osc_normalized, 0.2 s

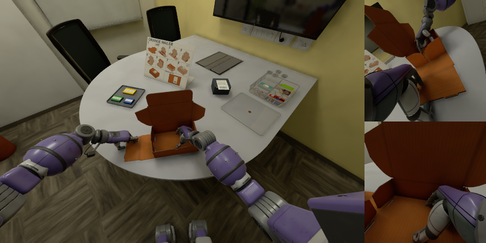R 475 -16 767, 2 51 -86, 100 -3 1, 48, tips 17 4 125, 15 90 126, 6 43 74, -10 40 66. L 474 247 750, 5 -12 -99, -33 93 -13, 28, tips 16 -17 106, 16 -77 107, 6 -44 75, -10 -40 66. Base. Head -6 52. Camera 134 -8 1362, 61 -6 -79, -11 -99 0

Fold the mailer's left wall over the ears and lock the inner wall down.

[0.000, 0.000, 0.000, 0.000, 0.000, 0.000, 0.31, 0.000, -0.006, 0.000, -0.005, 0.007, -0.007, 0.000, 0.000, 0.000, 0.000, 0.000, 0.000, 0.001, -0.041, 0.005, 0.000, 0.000, 0.000, 0.42, 0.000, 0.000, 0.000, 0.000, 0.000, 0.000, 0.000, 0.000, 0.000, 0.000, 0.000, 0.000, 0.000, 0.000, 0.000, 0.000, 0.000]
